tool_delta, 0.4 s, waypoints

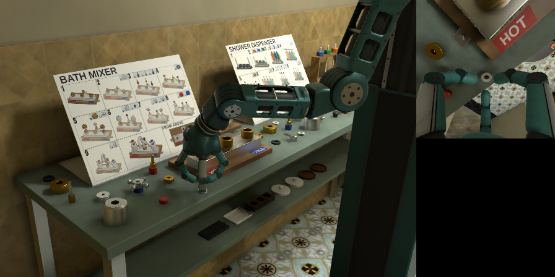R -10 505 923, 0 100 0, 89 0 -46, 33, tips 0 -25 136, 21 12 136, -21 12 137. Base. Camera 526, 0 38 92, 100 -1 0

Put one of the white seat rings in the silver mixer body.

R502500520500501500501t500500500i500500500m500500500 B500500500
